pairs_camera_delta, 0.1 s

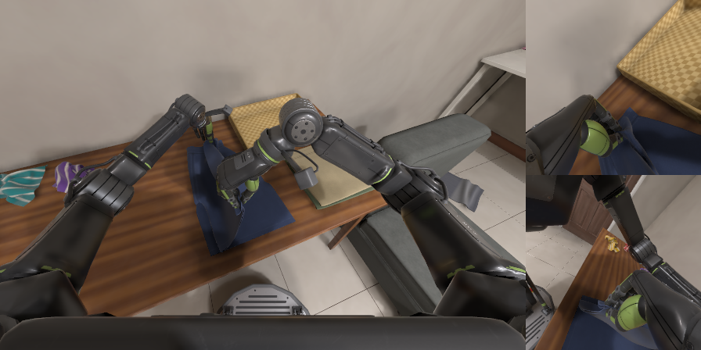R -59 60 429, -12 66 74, -97 9 -23, 0, tips 12 34 124, 22 47 125, 3 50 126, -13 48 122, -28 49 109. L -207 -147 748, 0 61 79, 18 78 -60, 0, tips 16 -32 124, 21 -46 124, 4 -43 123, -12 -47 122, -28 -49 109. Base. Head 0 52. Camera 1351, 0 -61 -79

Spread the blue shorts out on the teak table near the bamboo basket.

R: position x=-3 y=+1 z=-1 rotation rx=+0.1 ry=+0.2 rz=-0.1 grip=+1 thumb thumb_x=+9 thumb_y=+44 thumb_z=-24 index index_x=-4 index_y=-24 index_z=-14 middle middle_x=+3 middle_y=-15 middle_z=-9 ring ring_x=+0 ring_y=+0 ring_z=+0 little little_x=+0 little_y=+1 little_z=+0 | L: position x=-2 y=+0 z=-1 rotation rx=+0.1 ry=+0.2 rz=-0.1 thumb thumb_x=+5 thumb_y=-43 thumb_z=-23 index index_x=-3 index_y=+22 index_z=-13 middle middle_x=+2 middle_y=+8 middle_z=-5 ring ring_x=+0 ring_y=+0 ring_z=+0 little little_x=+0 little_y=+0 little_z=+0 | base forward=+0 left=+1 turn_left=+0.0 | head pan=+0.1 tilt=-0.1
